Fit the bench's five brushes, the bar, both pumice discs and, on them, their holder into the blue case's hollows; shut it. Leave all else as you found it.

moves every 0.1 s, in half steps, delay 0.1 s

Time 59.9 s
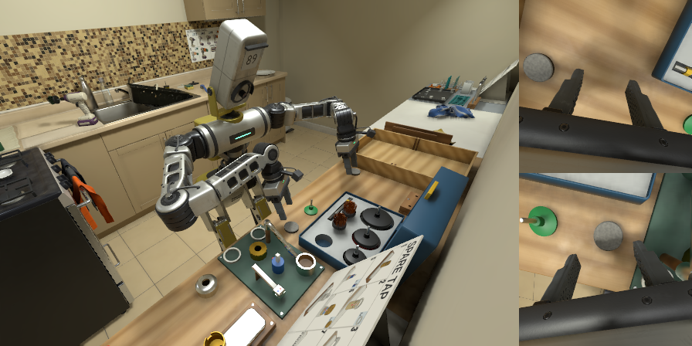C533 R515634401527596489465500406068e443594364 L587631454524596486446501416055e584593532

L514500533498466499503
L514500533500464500500
L514500533500464500500
L514500533500464500500
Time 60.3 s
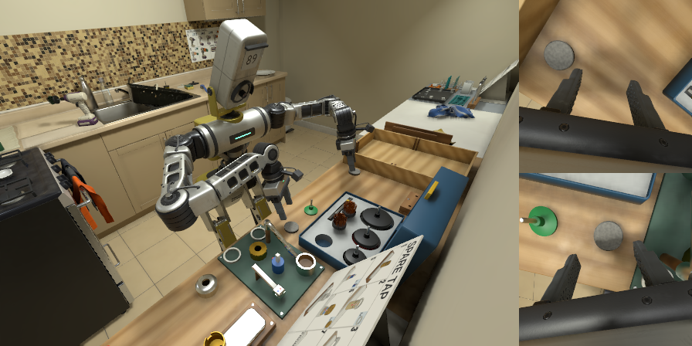C533 R515634401527596489465500406068e443594364 L590631462528596492471501404058e582593536

L514500533500464500504
L512502532500464500500
L511502534500464500500
L513500535500464500500
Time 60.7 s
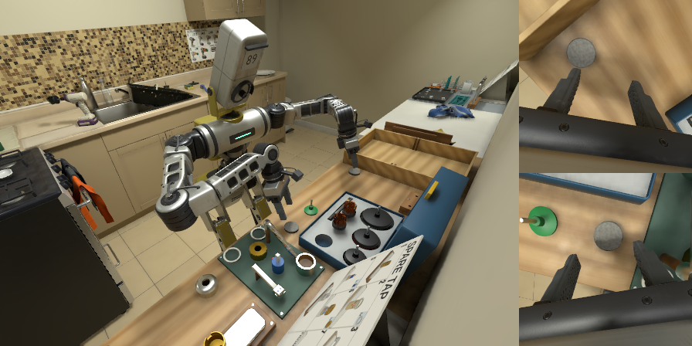C533 R515634401527596489465500406068e443594364 L593632469529596500498500400062e581592540

L512500532500464500503
L512504529500464500500
L511506527500466500503
L507510519500474500500
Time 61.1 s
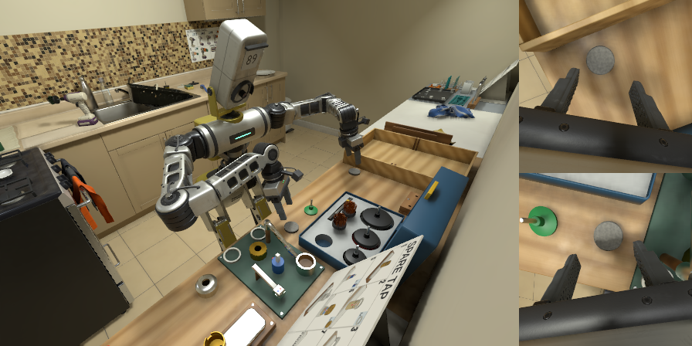C533 R515634401527596489465500406068e443594364 L596632476528596508525500403068e579592543

L502512511500482500500
L501508506
hold
hold
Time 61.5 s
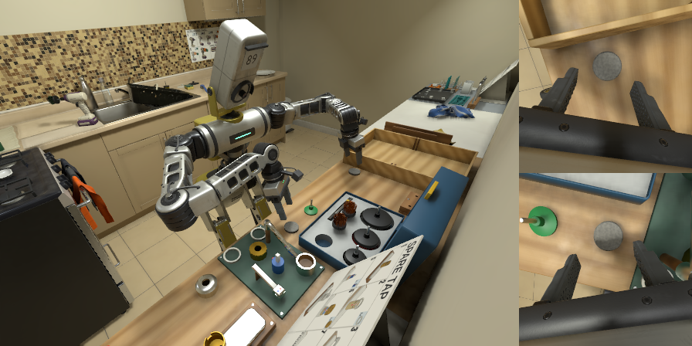C533 R515634401527596489465500406068e443594364 L596634477527596510533500406068e579592543

hold
R506518494
R513538492
R517556489
R518562488
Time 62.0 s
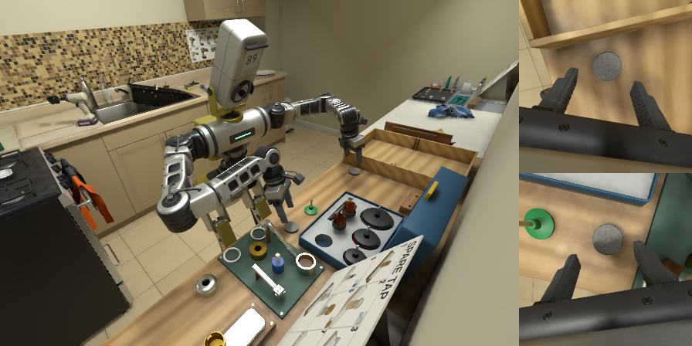C533 R517639400527596489465500406068e444598365 L596634477527596510533500406068e579592543

R514552490
R511536495
R506518499
hold
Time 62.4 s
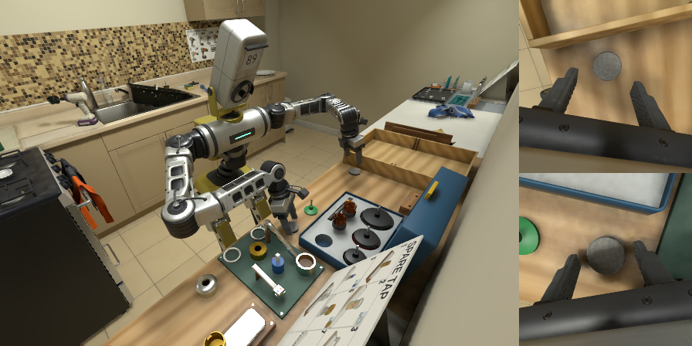C533 R520650398527596490465500406068e444602366 L596634477527596510533500406068e579592543

R500500500
R501500498501500498460
R500500500501500498460
R500498500500500500460
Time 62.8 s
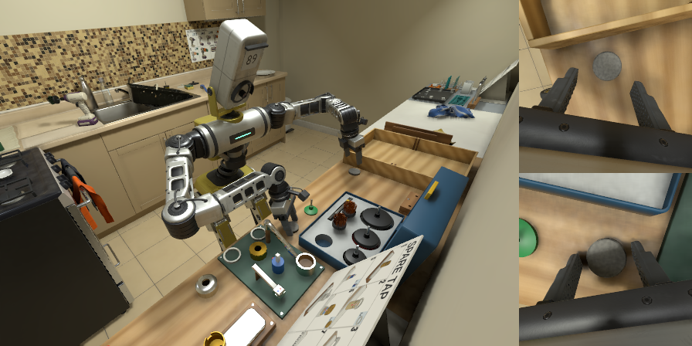C533 R520650398528596490465500406048e444603365 L596634477527596510533500406068e579592543

R500500500500500500490
R500500500500500500490
R500500500500500500490
hold
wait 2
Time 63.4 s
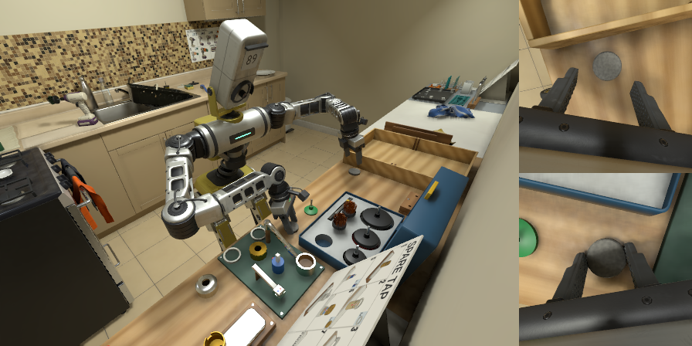C533 R520650398528596490465500406048e444603365 L596634477527596510533500406068e579592543

hold
R500482500500498500500
R502464497500496500500
R508444491500490500500
R517430485500486500500
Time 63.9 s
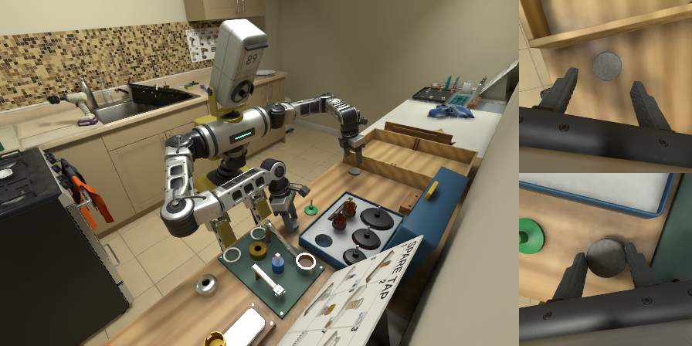C533 R521642397528596491469500405048e444599365 L596634477527596510533500406068e579592543

R530430472499480502500
R545440458499476502500
R555462445500478500500
R561486440501480498500
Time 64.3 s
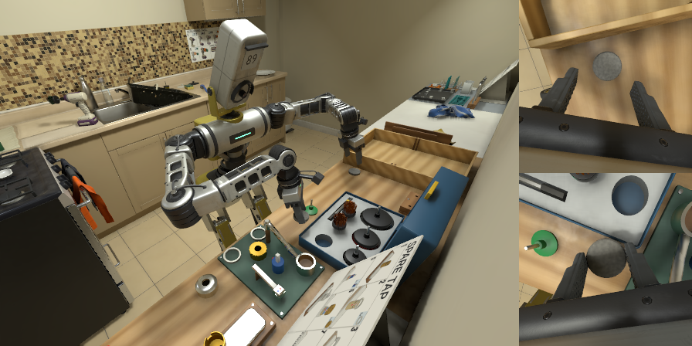C533 R528630390528596495482500402048e447593365 L596634477527596510533500406068e579592543

R560506442501482498500
R553518449498482499500
R538526465498486499500
R522526478498492499500
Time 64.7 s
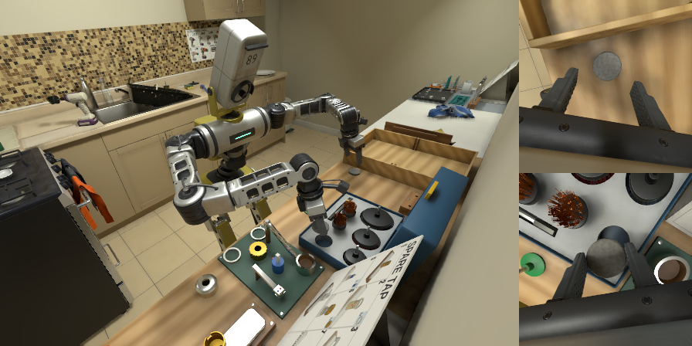C533 R541633378529596500497501400048e455593368 L596634477527596510533500406068e579592543

R509518489498496499500
hold
hold
hold
R499512502
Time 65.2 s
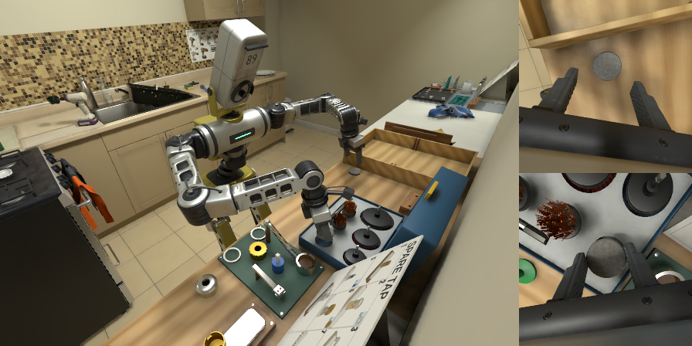C533 R542635376529596500499500400048e456594368 L596634477527596510533500406068e579592543

R499524502
R499530502
R497528501
R500520500
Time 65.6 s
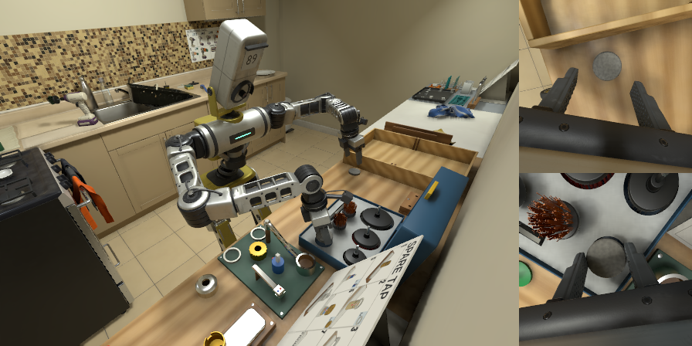C533 R542639377529596500499500400048e455596368 L596634477527596510533500406068e579592543

R500512500
R500508500
hold
hold
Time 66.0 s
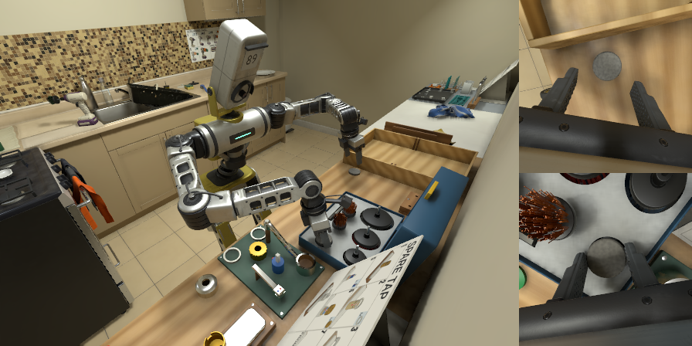C533 R542642377529596500499500400048e455598368 L596634477527596510533500406068e579592543

hold
R500498500500500500510
R500498500500500500508
R500500500
hold
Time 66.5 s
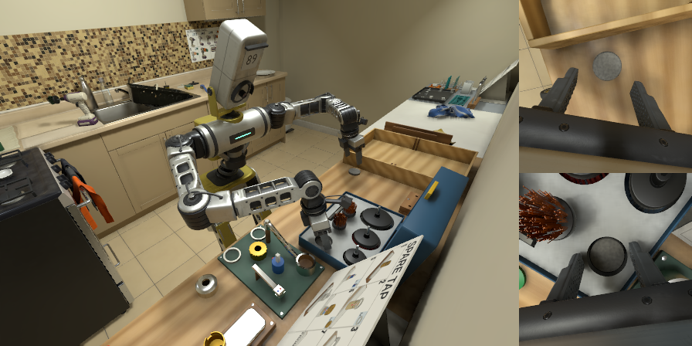C533 R542642377529596500499500400056e455598368 L596634477527596510533500406068e579592543

R500492500 L503510499
R500478500 L507528500
R497458501 L512546501500498500500
R494438501 L516560501
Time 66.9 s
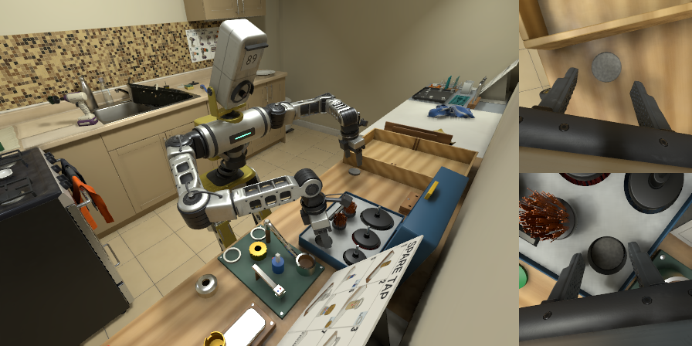C533 R542639377529596500499500400056e455596368 L597638477527596510533500406068e579593544

R493426500 L516558501
R491426499 L512544503
R491438499 L508526503
R493456500
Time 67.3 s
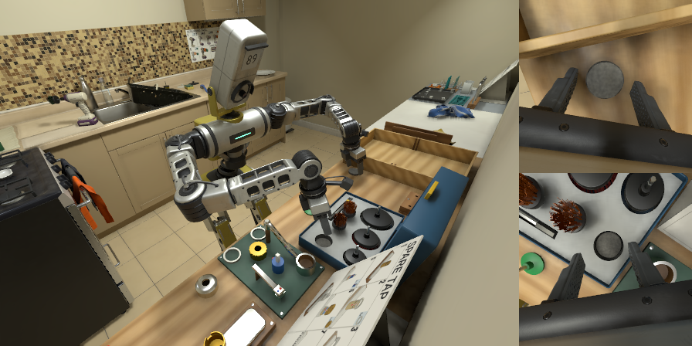C533 R540624377530596500499500400056e455588368 L600649478527596510534500406068e578594544

R497474501
R500488500
hold
hold
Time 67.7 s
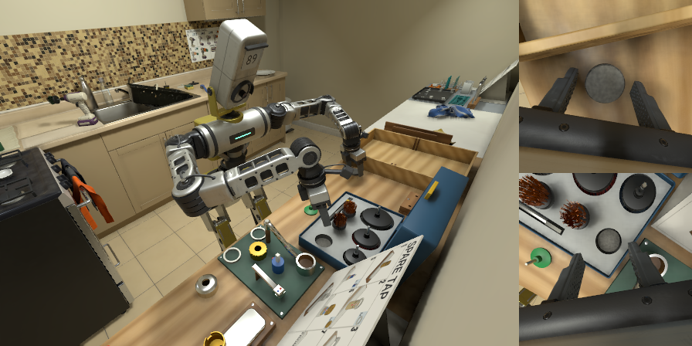C533 R540619377529596500499500400056e455586368 L600650478527596510534500406068e578594544

L500500500500500500460
L500500500500500500460
L500500500500500500460
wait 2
L500500500500500500490
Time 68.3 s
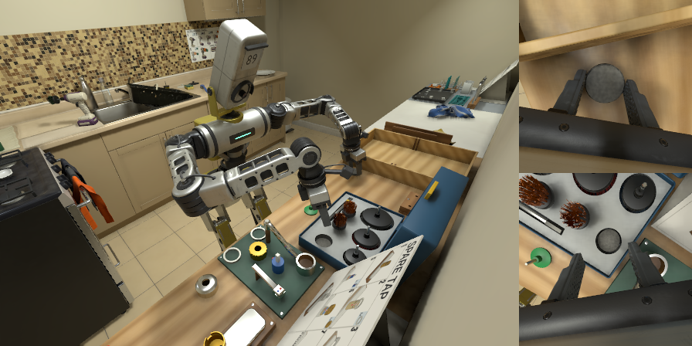C533 R540619377529596500499500400056e455586368 L600650478527596510534500406048e578594544

L500500500500500500490
L500500500500500500490
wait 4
R496484499500508500495 L499480497500504500500
R489464498500516500487 L497456493500508500500
R478450497499522497500 L493436488500518500500
R467446495499528497495 L490424482500530500500
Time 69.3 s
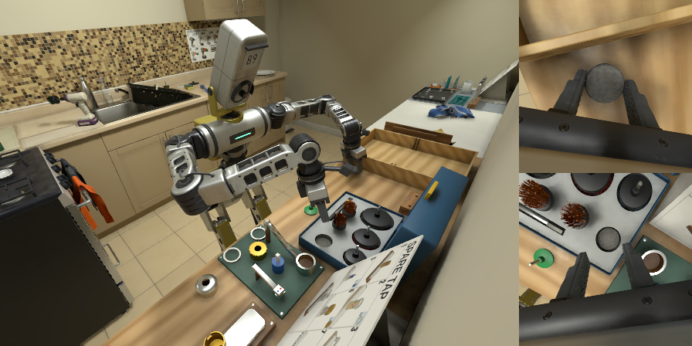C533 R538614376530596497491500400043e453583367 L600643477528596508529500404048e579593544

R455450492498532499500 L488420475500534500500
R445460492498532499500e482484495 L485422471500536500500e510486481
R435472493499532497500e448492487 L483428467500536500500
R426484492499532497500e437488487 L480434461500536500500
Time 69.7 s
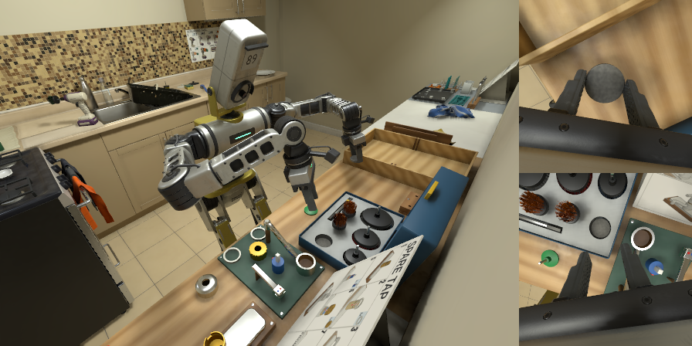C533 R529604375529595490471499404038e448580366 L597628472529596502506500400048e580591541

R419492492499532497500 L477442456500534500500
R416500493501532498497 L476450453500534500500
R416504493500532500500 L472458448500536500500
R423506493500530500500 L466464442500536500500
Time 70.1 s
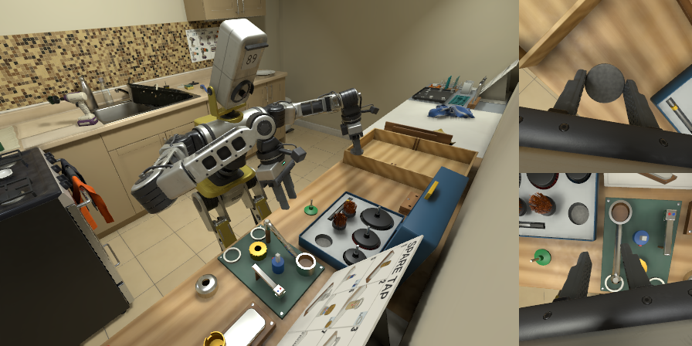C533 R509602373528594482445500416035e429579363 L592614461528596493476500403048e585589530

R444510494500524500500 L462472434500536500500e514480439
R466514497500516500500 L461482429500536500500e510470442
R484510499500508500500 L458492422500534500500e508470438
L454498417500534500500e506478430
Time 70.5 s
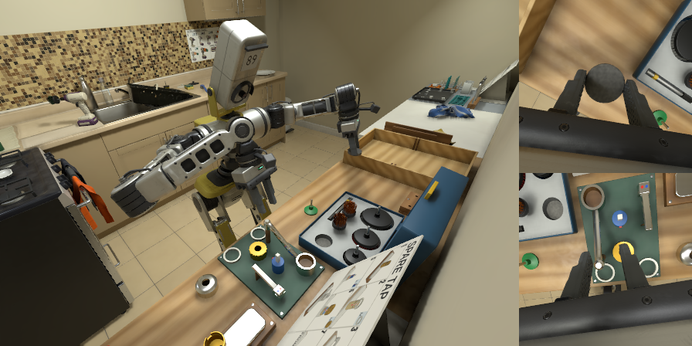C533 R499604372526594477433500426035e422581363 L584609449526596487453500412048e587585520

L452500416500536500500
L451500418500536500500
L451500418497536501500
L452500416497536501500
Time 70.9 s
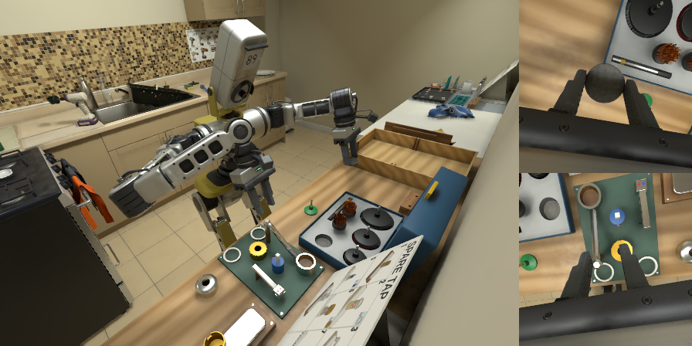C533 R498605372525594477432500426035e421581363 L573608428521596480429501430048e587581499

L452500416500536500500
L450500416500536500500
L450500416497534501500
L451500418498534499500
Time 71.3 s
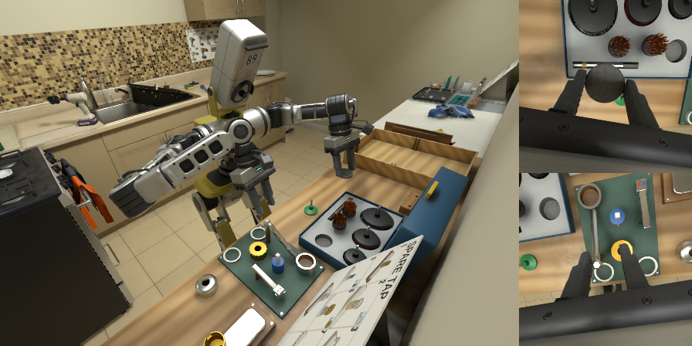C533 R498605372525594477432500426035e421581363 L562608409514596475412500452048e583581482

L453502419500536500500e469492434
L454504421500536500500
L456510428497536501500
L461520436497536501500
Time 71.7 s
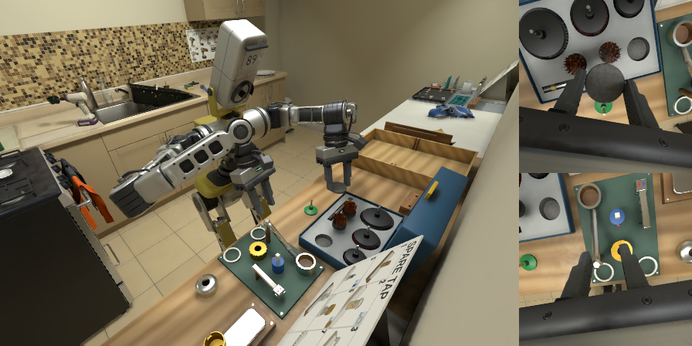C533 R498605372525594477432500426035e422581363 L551609392507596472403500477048e575580468

R500500500 L465528444500536500500
L468536450500534500500
L474546459500534500500
L480554468498536499500
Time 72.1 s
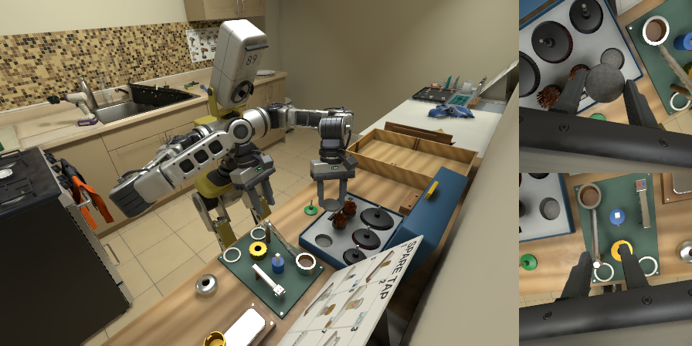C533 R498605372525594477432500426035e421581363 L544616380499596472400500504048e569585459

L485564476497534501500
L488570485499532502500
L494560494500526500500
L498544499500518500500
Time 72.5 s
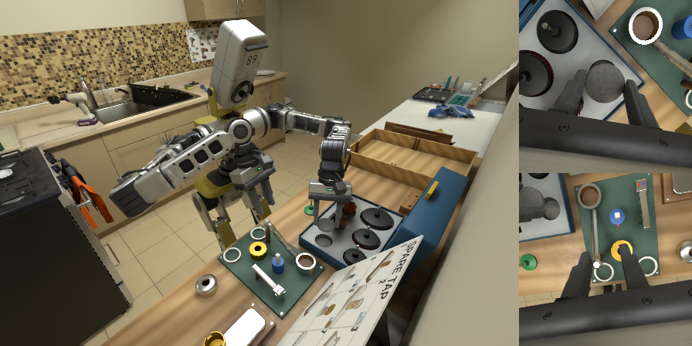C533 R498605372525594477433500426035e421581363 L541628375492596472404500527048e568591457

L500524500500510500500
hold
hold
hold
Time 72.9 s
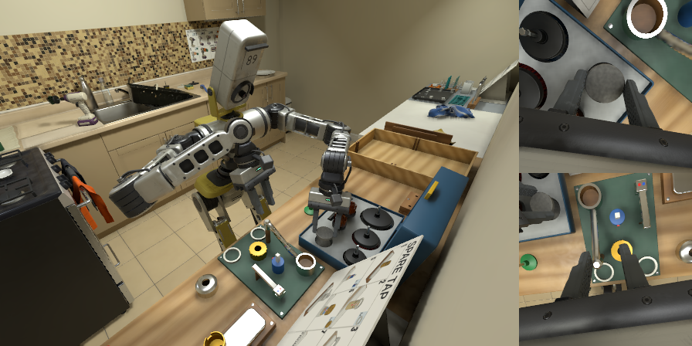C533 R498605372525594477432500426035e421581363 L540635375490596473406500535048e568595458

hold
hold
L499498502
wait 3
L502512501
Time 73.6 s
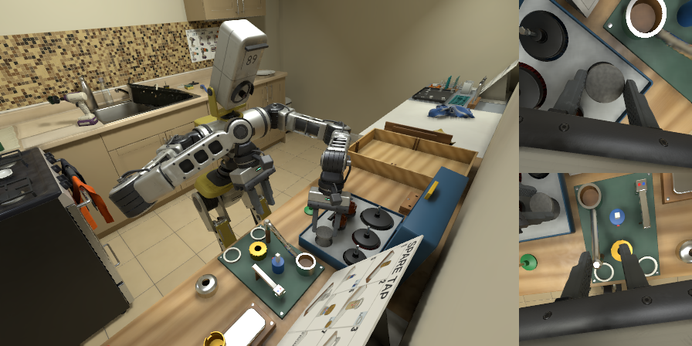C533 R498605372525594477432500426035e421581363 L540634375490596473406500535048e568595458

L502526501
L502532501
L500528500
L500522500
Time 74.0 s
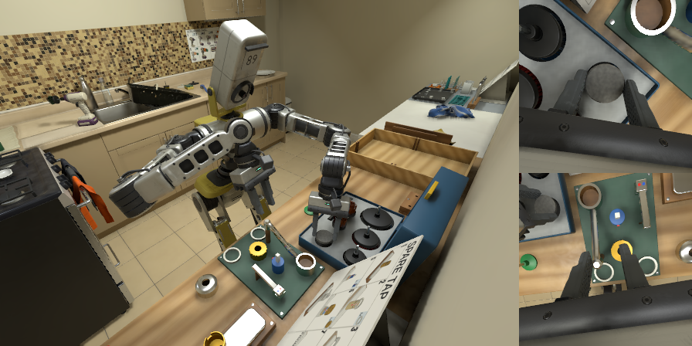C533 R498605372525594477433500426035e421581363 L541640376490596473406500535048e569598458

L499516502
hold
hold
hold
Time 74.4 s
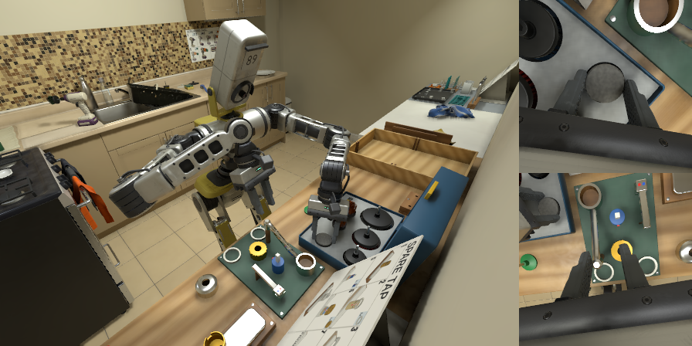C533 R498605372525594477433500426035e421581363 L541642376490596473406500535048e569599459

L500500500500500500510
L500500500500500500508
hold
hold
L500488500
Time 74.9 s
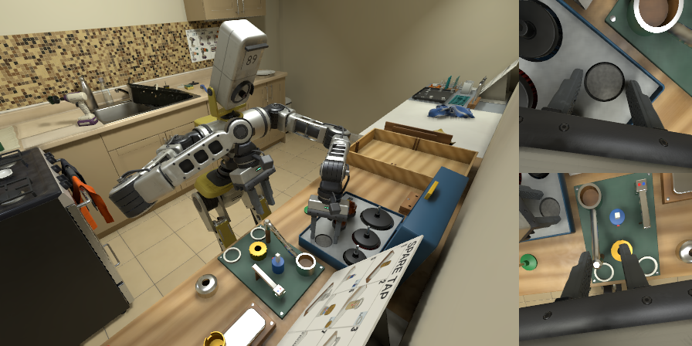C533 R498605372525594477433500426035e421581363 L541642376490596473406500535056e569599459

L500470500500498500500
L500446507500492500500
L499424523500482500500
L499416542500472500500
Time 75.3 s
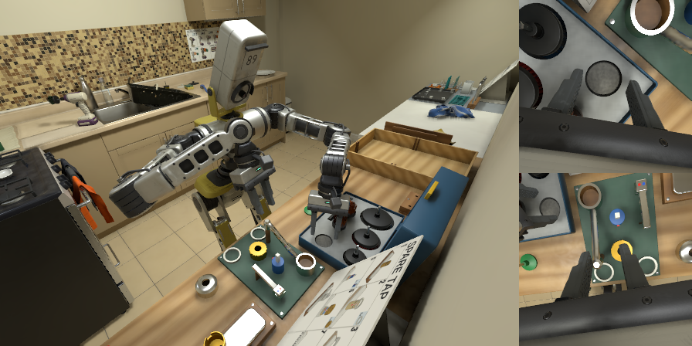C533 R498605372525594477432500426035e421581363 L541634377491596473405500531056e570594459

L497426563500468500500
L496444582500468500500e534470546
L495466595500470500500e540482560
L495486602502470501482e537492563
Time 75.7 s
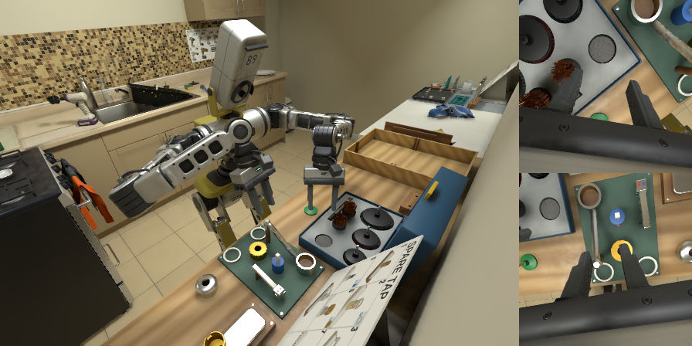C533 R498605372525594477433500426035e421580363 L540619392498595470400501508056e577588469

L494502604502472501500
L493514601502472501491
L495528595502472501500
L495536576502476501500
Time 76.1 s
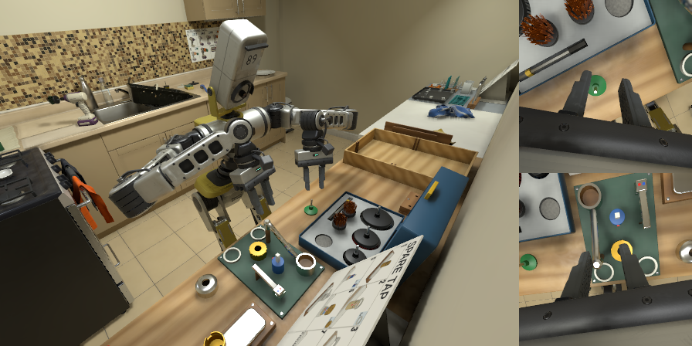C533 R498605372525594477433500426035e421581363 L538620414504595470401500486036e583589483

L497536548502484501500
L499526523502490501500
L499514509
hold
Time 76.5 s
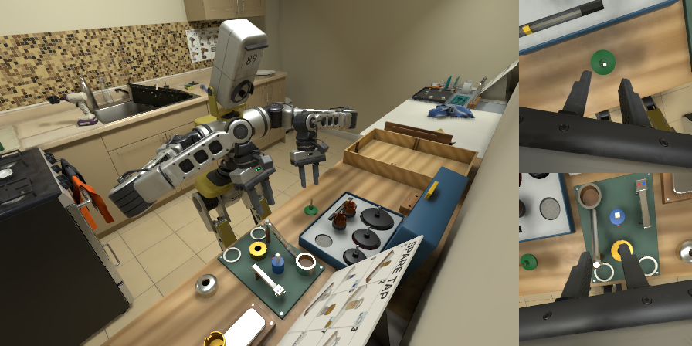C533 R498605372525594477433500426035e421581363 L538625423507595471403500475036e585591487

hold
L500500500
L502510497
L504530491
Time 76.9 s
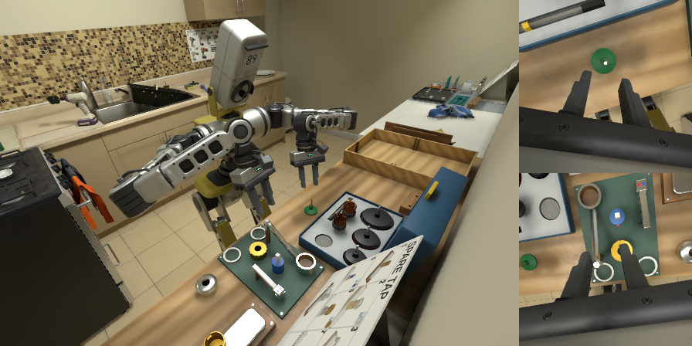C533 R498605372525594477432500426035e421581363 L538627423507596471403500475036e585592487

L505552484
L504566479
L503564481
L504550486
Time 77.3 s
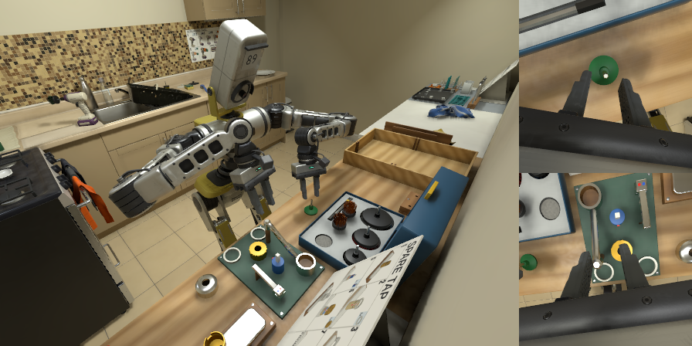C533 R498605372525594477433500426035e421581363 L539638420507596472403500475036e584597487

L503530492
hold
L500502500
L500500500500500500464
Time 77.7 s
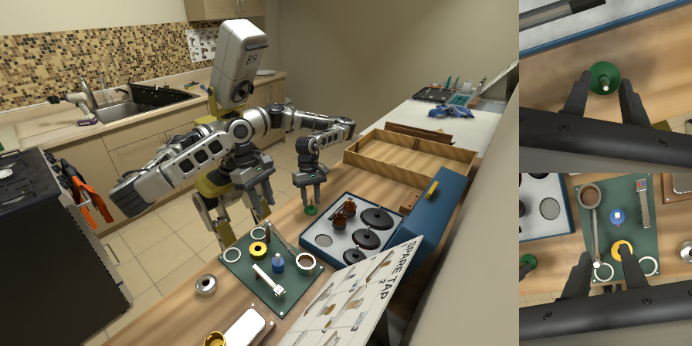C533 R498605372525594477433500426035e421581363 L539644418507596472403500475036e584601486

hold
hold
hold
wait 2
L501480498
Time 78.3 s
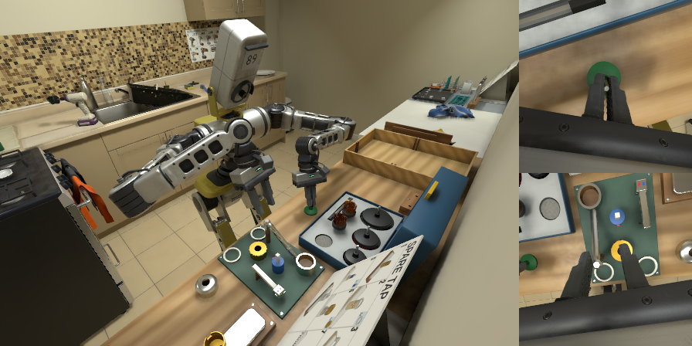C533 R498605372525594477433500426035e421581363 L539644418507596472403500475006e584601486

L501456496
L501434488500502500500e498460482
L500418481e495448475
L501408469500504500500
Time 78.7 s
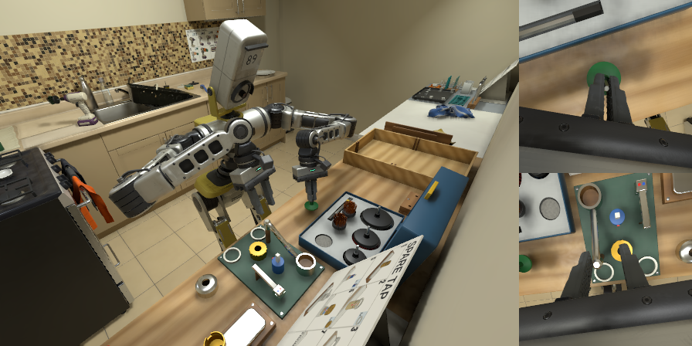C533 R498605372525594477432500426035e421581363 L540633416507596471403500476006e584593483

L501410458500504500500
L502424439500504500500
L503438423500504500500
L502462410
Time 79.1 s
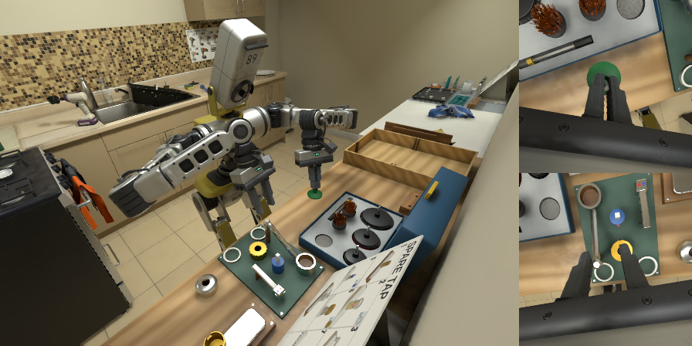C533 R498605372525594477432500426035e421580363 L540616407506596472402500478006e581586476

L502486403498502499500
L503514401498504499500
L506534408498504499500
L504558428498504499500
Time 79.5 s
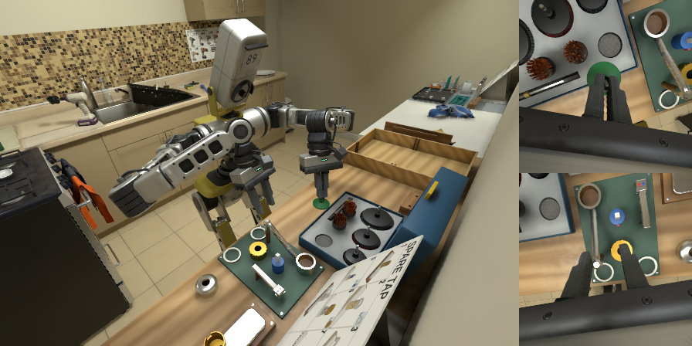C533 R498605372525594477432500426035e421580363 L540613385505596472402500481006e569583459

L502574453
L503566478498502499500
L502548494
L500526500
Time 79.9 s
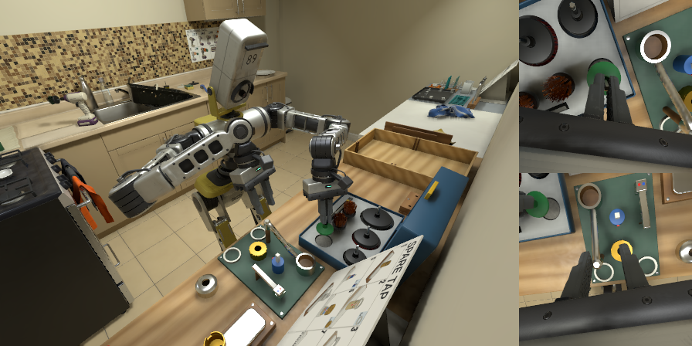C533 R498605372525594477432500426035e421580363 L541625376505596472401500483006e567589456

hold
hold
hold
L502514501e506498506
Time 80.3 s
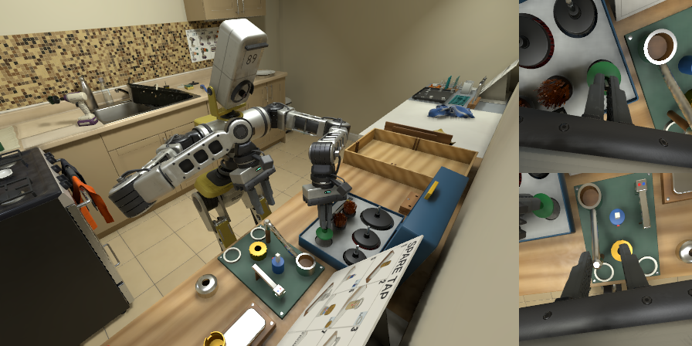C533 R498605372525594477433500426035e421580363 L541628376505596471401500483006e567591456

L503528499e504506505
L501532498
L500530500
L500522500
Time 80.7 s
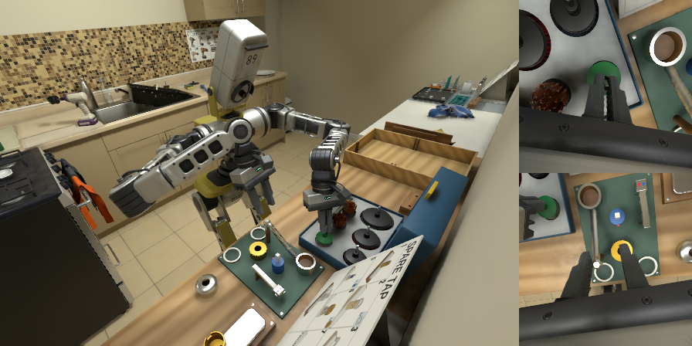C533 R498605372525594477432500426035e421581363 L541634376505596472401500483006e567592456

L500516500
hold
hold
hold
L500502500499502502519
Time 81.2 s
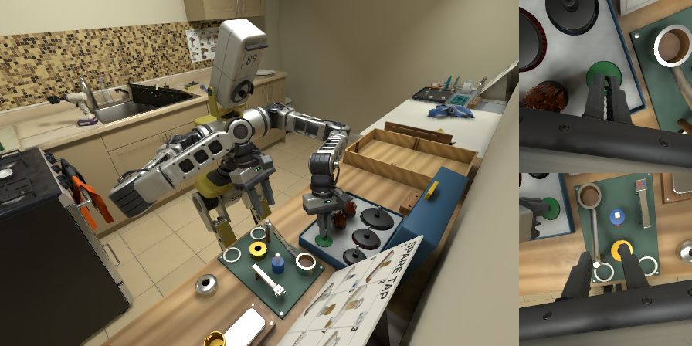C533 R498605372525594477433500426035e421581363 L541637376505596471401500483006e567594457

hold
L500500500500500500500
hold
L500496500
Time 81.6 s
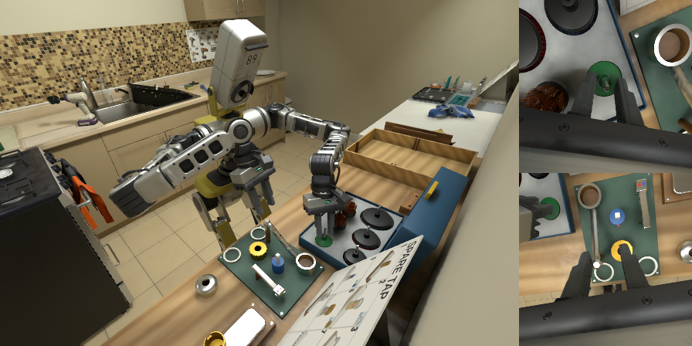C533 R498605372525594477433500426035e421581363 L541637376504596471401500484025e568594457

L500480500
L500458500
L504434498495494497500
L509414497489488495500
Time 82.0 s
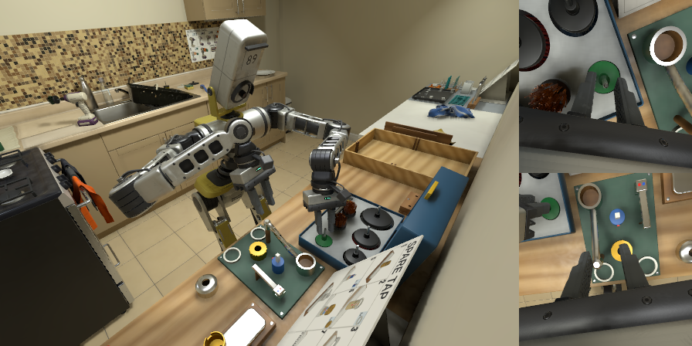C533 R498605372525594477433500426035e421581363 L541632376505596471401500484025e568592457

L515402495486484493500
L521398494484480492500
L526398493481478490500e499442509
L533400490481478490523
